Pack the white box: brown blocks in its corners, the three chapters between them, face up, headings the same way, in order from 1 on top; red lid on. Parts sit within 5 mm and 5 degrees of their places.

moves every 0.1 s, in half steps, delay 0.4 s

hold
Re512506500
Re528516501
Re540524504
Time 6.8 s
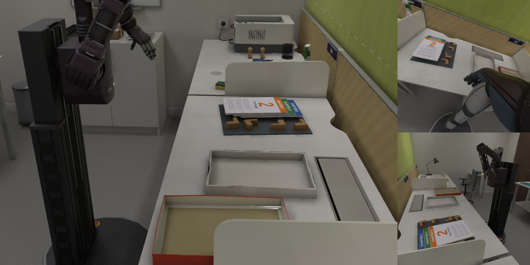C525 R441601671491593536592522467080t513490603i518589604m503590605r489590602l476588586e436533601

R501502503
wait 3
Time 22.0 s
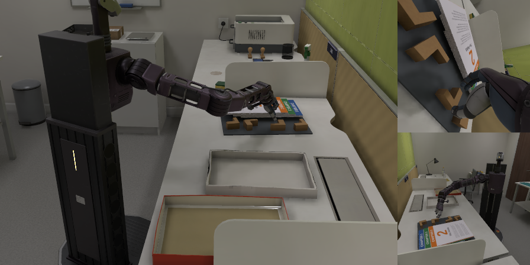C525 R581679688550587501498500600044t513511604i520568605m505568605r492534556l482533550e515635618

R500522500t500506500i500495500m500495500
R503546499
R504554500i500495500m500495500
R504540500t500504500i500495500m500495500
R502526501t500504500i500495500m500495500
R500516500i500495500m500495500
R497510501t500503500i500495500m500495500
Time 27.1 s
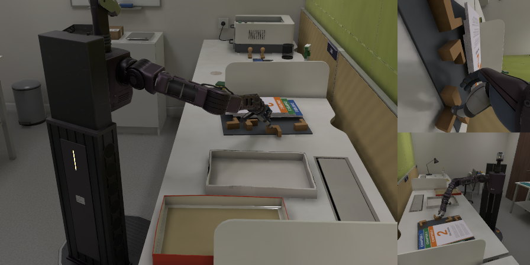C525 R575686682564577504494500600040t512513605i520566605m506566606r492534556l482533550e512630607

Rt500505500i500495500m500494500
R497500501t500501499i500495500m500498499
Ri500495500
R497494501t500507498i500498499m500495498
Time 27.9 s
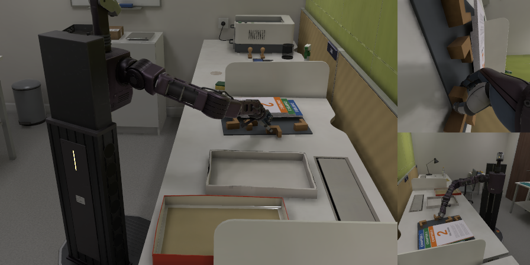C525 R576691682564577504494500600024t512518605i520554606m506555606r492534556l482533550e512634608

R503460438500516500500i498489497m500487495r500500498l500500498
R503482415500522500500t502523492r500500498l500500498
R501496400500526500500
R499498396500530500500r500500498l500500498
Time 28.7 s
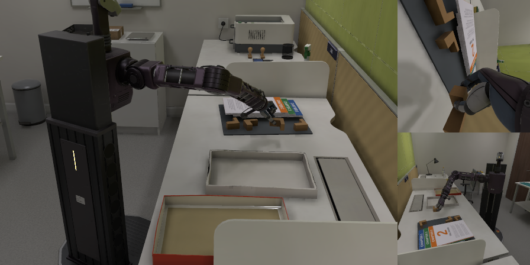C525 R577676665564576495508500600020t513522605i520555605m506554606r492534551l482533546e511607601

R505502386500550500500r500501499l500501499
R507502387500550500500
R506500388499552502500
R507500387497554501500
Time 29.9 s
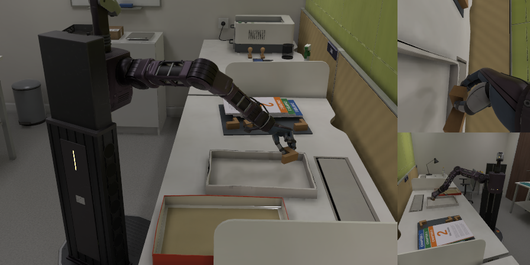C525 R580677597532577445587500550020t513522605i520555605m506554606r491535547l482535543e500598587

R504500444500538500500
R502498471500520500500
hold
R500498500498502499500
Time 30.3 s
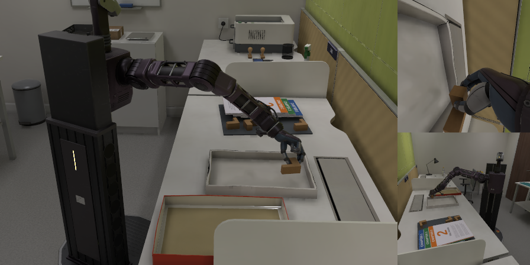C525 R581677576507577436599500511020t513522605i520554605m506554606r491535547l482535543e503600589

hold
hold
hold
hold
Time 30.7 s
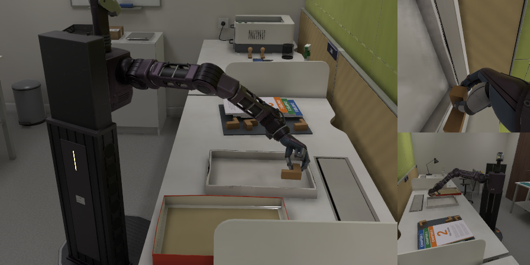C525 R581677568495577436600500492020t513522605i520554605m506554606r491535547l482535543e505603591

hold
R500498504
hold
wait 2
R500522500496496500500
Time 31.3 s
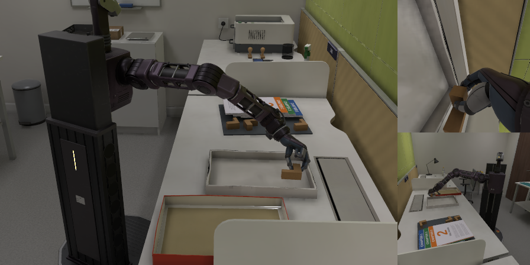C525 R582677568495576436600500492020t513522605i520554605m506554606r491535547l482535543e505604591

R502548501491494499500
R502564501
R501560503
R497546501
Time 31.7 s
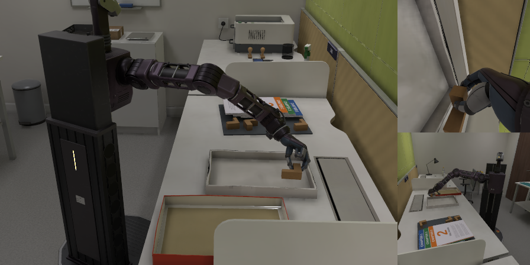C525 R582677568495576436600500492020t513522605i520554605m506554606r491535547l482535543e505604591

R497530501
R497514501
hold
hold
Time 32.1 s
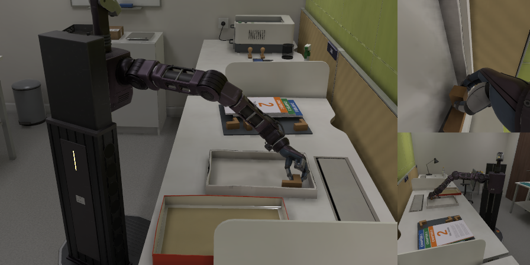C525 R582689568497574433600500495020t513522605i520554605m506554606r491535547l482535543e508611595

R504494500501490487500t502517495i498492498m499490496r500501500
R507490500501482475500t501506499i499497499m499496499
R501488498503476469500t500499500i500501500m500501500r500499500
R494490499505476470500t500497500i501503500m500503500r500499500
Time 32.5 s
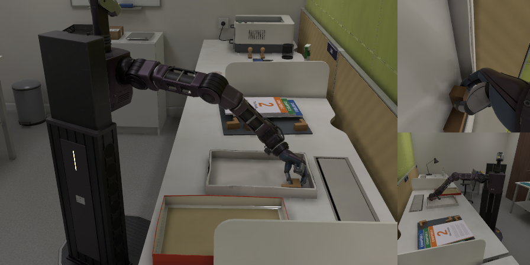C525 R582692568497574433600499495020t513522605i520554605m506554606r491535547l482535543e509614597

R491492499505476470500t500496500i501505500m501505500
R490492501505478470500t500489500i500513500m500515499r500500503l500500502
R487492502505478470500t500492500i500510500m499511499r500499503l500499503
R487492502505476470500i499506500m499506499r500499506l500498505
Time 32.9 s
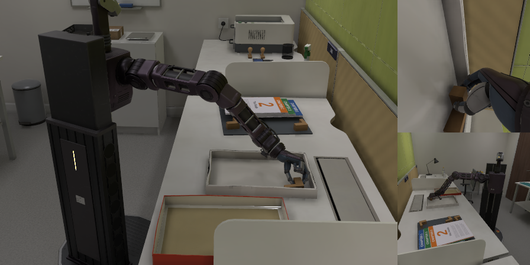C525 R584690568517574434598484507024t513520605i520556605m506556606r491535547l482535543e508611595

R487494499505476470500t500499500l500499503
R487496499505476470500l500500502
R487498499505476470500t500501500r500500502l501500501
R492496497504478472500l501500501
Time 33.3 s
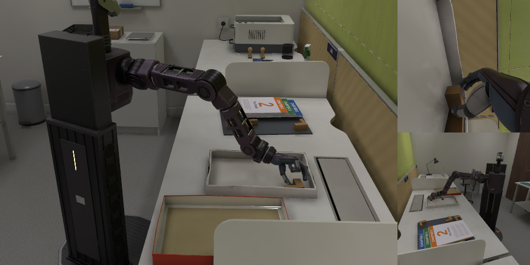C525 R582689567541570441591464520044t513511605i521567605m506568605r492534550l482534545e507610592

R505498496503486480500l500500501
R522498495r500500501l500500501
R533498497l500500501
R537498497
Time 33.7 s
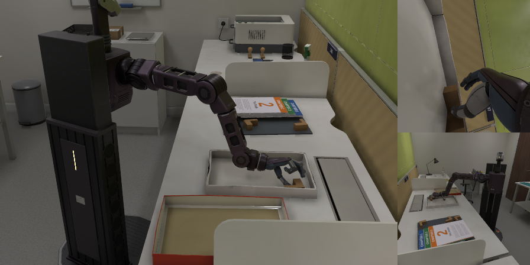C525 R581688567563561451577446533045t513511605i520568605m506568605r492534554l482533548e507613593

R539498498500500500500
R537498497
R521498492
R505498489
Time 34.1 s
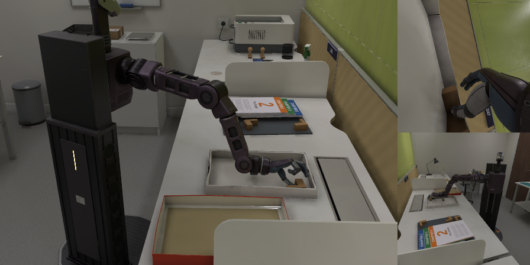C525 R586688566569557455573441536044t513511605i520568605m506568605r492534556l482533549e509619596

R496496491
hold
hold
hold
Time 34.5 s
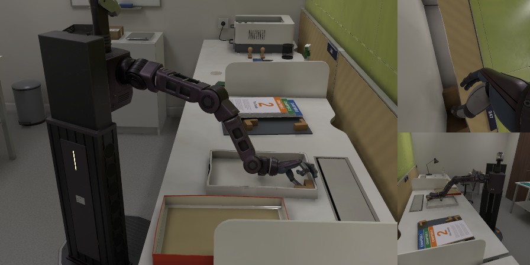C525 R592688564569557455573441536044t513511605i520568605m506568605r492534556l482533550e509624598

R493480507t500497500i500503500m500503500
R487460513
R486438515m500502500
R487432513
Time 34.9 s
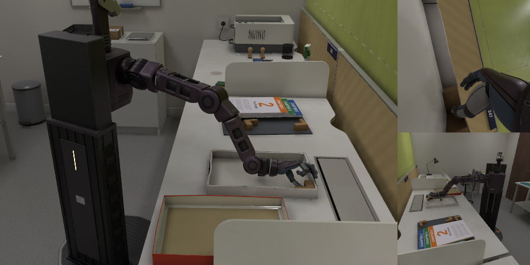C525 R591688564569557455573441536044t513511605i520568605m506568605r492534556l482533550e509624598

R493450507
R497478505
hold
hold
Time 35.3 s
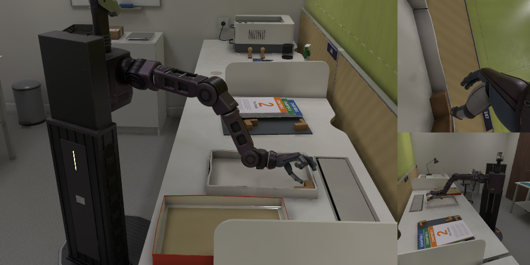C525 R590680565568557455573441536049t513509605i520571605m506571605r492534556l482533550e508616594

hold
B502502498
B509506493
B519513486
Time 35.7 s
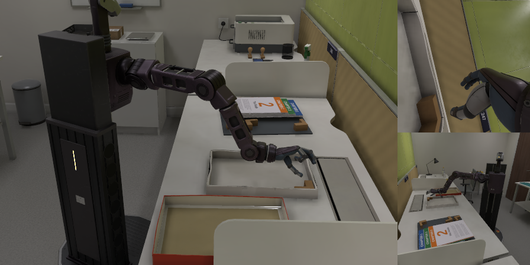C525 R589675566568557455573441536049t513509605i520571605m506571605r492534556l482533550e506609591

B529520478
B537527471
B545532465
B551535461
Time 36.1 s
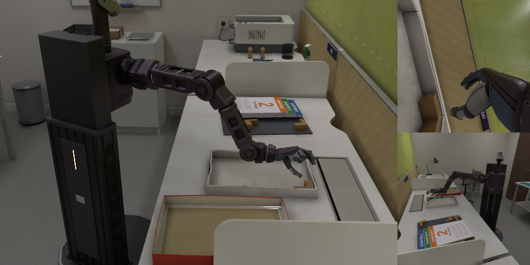C525 R588676566568557454573441535049t513509605i520571605m506571605r492534556l482533550e505609592

B554536459
B557538457
B557538457
B553536459
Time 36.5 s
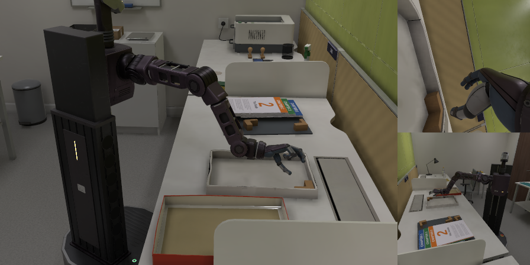C525 R579675570564557448576441528049t513509605i520571605m506571605r492534556l482533550e500609602

B549534462
B544530466
B536525472
B527519479
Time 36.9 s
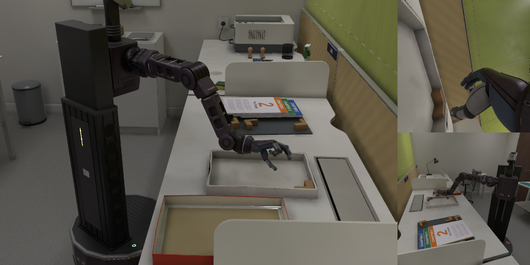C525 R568675577557557441579441519049t513509605i520571605m506571605r492534556l482533550e493609618

B517512487
B507505494
hold
hold
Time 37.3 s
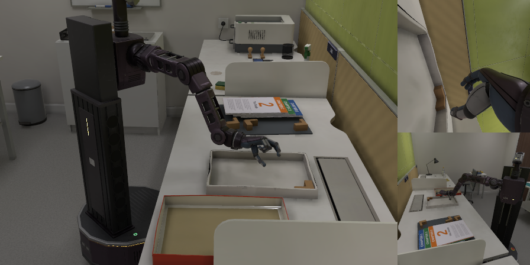C525 R560675582551557436580441512049t513509605i520571605m506571605r492534556l482533550e489609631

hold
hold
hold
hold
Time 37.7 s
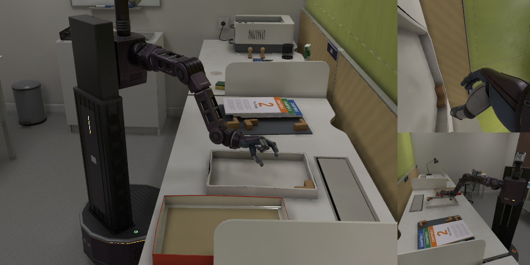C525 R559676583550557435580441510049t513509605i520571605m506571605r492534556l482533550e488609634

hold
R497498547505498508500
R496496594510494518500
R495492626512492522500
R496490627514490523500
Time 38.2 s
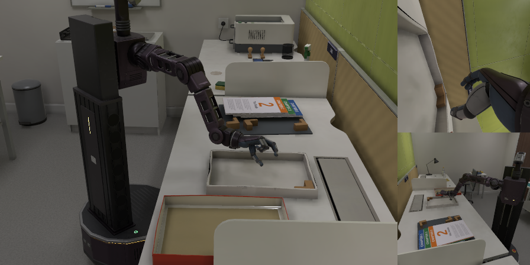C525 R558675583550557435580441510049t513509605i520571605m506571605r492534556l482533550e488609634

R497494626514490523500
R497494626514490523500
R496496624514492523500
R497494623514492523500
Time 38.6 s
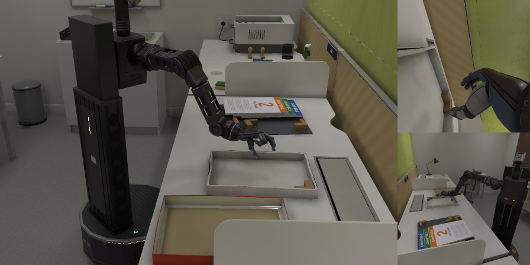C525 R558675597546565439585448509049t513509605i520571605m506571605r492534556l482533550e484601632

R497496623514490523500
R495496622512490522500
R495496622512492522500
R495496622512492522500
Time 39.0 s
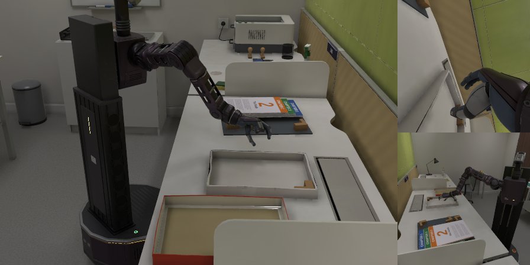C525 R557674621539576448591461510049t513509605i520571605m506571605r492534556l482533550e482594633

R496496624514492523500
R497496623514492523500
R497496623514492523500
R496498620514492523500
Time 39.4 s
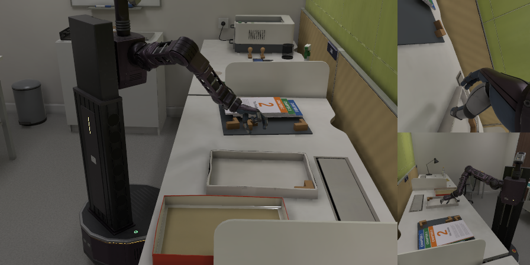C525 R556674645529585457596474513049t513509605i520571605m506571605r492534556l482533550e484591635

R496500613512492522500
R496506597510492518500
R498516564507494511500
R499526532504498505500
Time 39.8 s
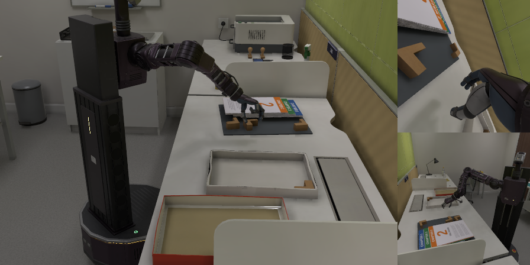C525 R555673670517593466598488516049t513509605i520571605m506571605r492534556l482533550e490596637

R500526512
R499518506502500501500
R500508504
hold
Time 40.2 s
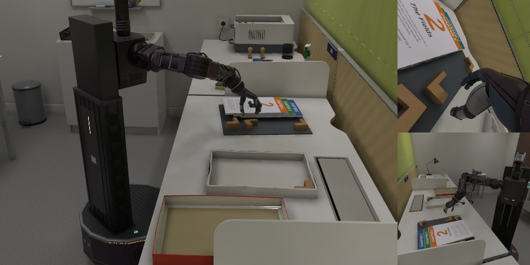C525 R554675689507596474598499521049t513509605i520571605m506571605r492534556l482533550e496609640

hold
hold
hold
hold
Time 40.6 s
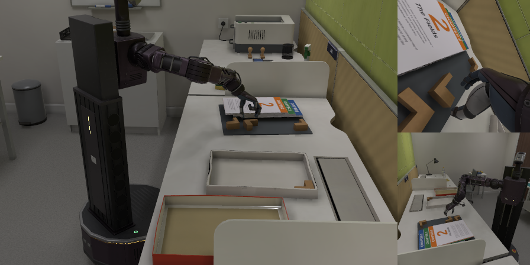C525 R554679691505597475598500521049t513509605i520571605m506571605r492534556l482533550e497612641

R498500499
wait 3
R497522498t500505500i500495500m500495500
R495544497
R495552497499500502500t500505500i500495500m500495500
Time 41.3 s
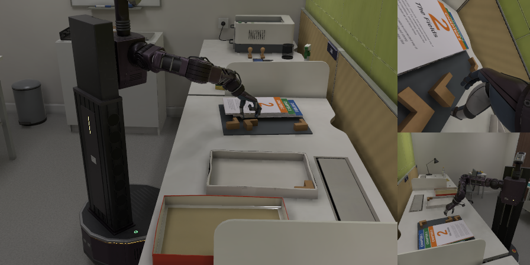C525 R554679690506597475598500521049t513509605i520571605m506571605r492534556l482533550e497612641

R498540499t500504500i500495500m500495500
R500526500t500504500i500495500m500495500
R500516500t500504500i500495500m500495500
R497510501t500504500i500495500m500495500
Rt500505500i500495500m500495500
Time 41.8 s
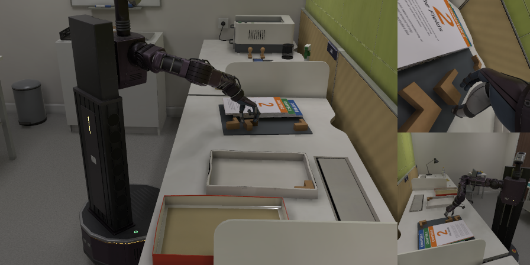C525 R553686690505597475598500521040t513513605i520566605m506566605r492534556l482533550e498615642

Rt500505500i500495500m500495500
Rt500505500i500495500m500495500
Rt500501500i500499500m500499500
R500494500t500510497i499496498m500497498r500500499
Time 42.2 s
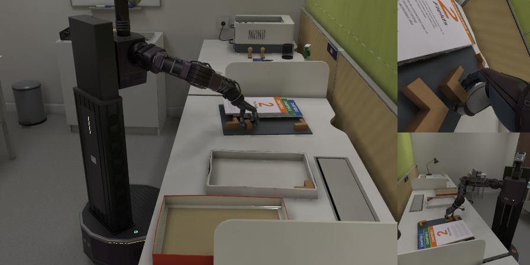C525 R553690689505597474598501521029t513518605i520560605m505559605r492534556l482533550e498617642

R500466500t501519494i499492497m499493496r500500497l500500498
R497436501t502524492i499489497m499490496l501500498
R488422497t502522493i499489497
R474432489500502500500i498488497m500489496r500500498l501501498
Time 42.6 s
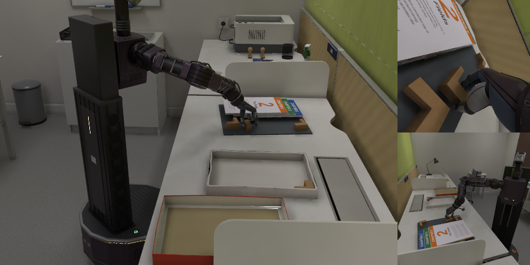C525 R553690689505597474598501521023t513520605i520556606m506556606r492534556l482533550e498617642

R451456472500504500500r500500498
R428480457500508500500r500500498l500500498
R417496448500508500500
R421500446500508500500t503522492r500500498l500500498
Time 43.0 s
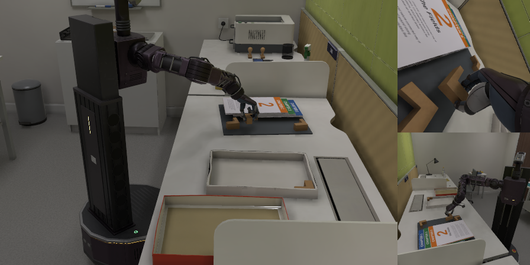C525 R553680689505597474598500521020t512522604i520556605m505556605r492534553l482533548e497611641

R429502440500508500500
R435502431499510502500
R441500421499510502500r500501498l500501499
R446500412499510502500
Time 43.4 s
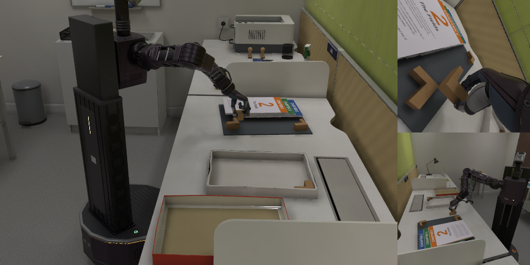C525 R541675682505597474599500517020t512522605i519555605m506555605r492533551l482534546e490595638

R450502403500510500500
R456502397500512500500
R467502395500510500500
R476500395499510502500
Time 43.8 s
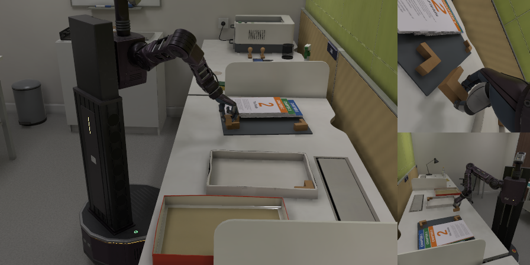C525 R528675668503597474599500511020t513522604i519555606m506555605r492534549l482534544e480583636

R486500397499510502500
R496500401499510502500
R507500401500508500500
R514500405498508499500
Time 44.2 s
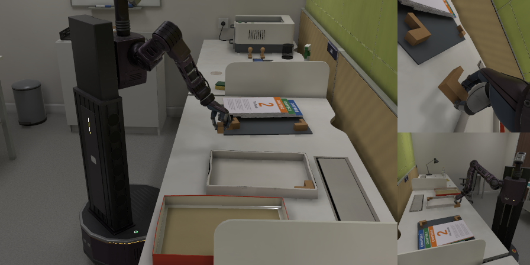C525 R519676648501597474600500504020t513522604i519555606m506555605r492534548l482535543e467577633

R518500410498508499500
R517500419
R514500443499504502500
R509498466
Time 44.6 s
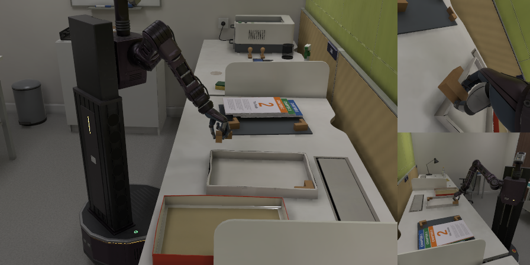C525 R517676627499597475600500497020t513522604i519555606m506555605r492534548l482535543e460576631

R503498488
R501498498
R501498503498502499500
hold
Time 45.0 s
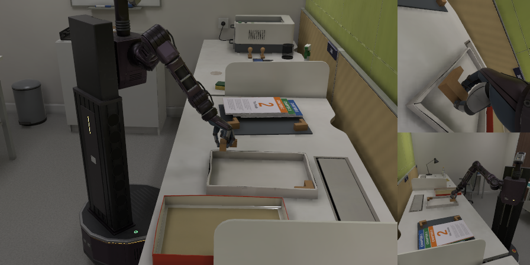C525 R520676611498597474600500494020t513522604i519555606m506555605r492534548l482535543e459579629

hold
hold
R499500502
R499504502501498498500
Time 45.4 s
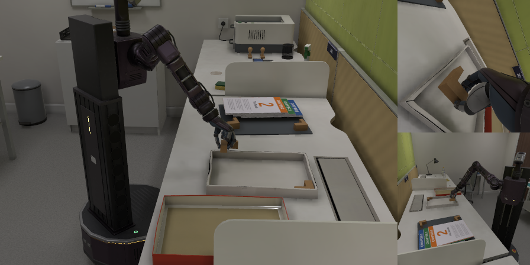C525 R521676609498597474600500493020t513522604i519555606m506555605r492534548l482535543e460579629

R502524501507494497500t501521493r500501499l500500499
R503546499512492496500
R503560499511494497500
R500560500
R500548504
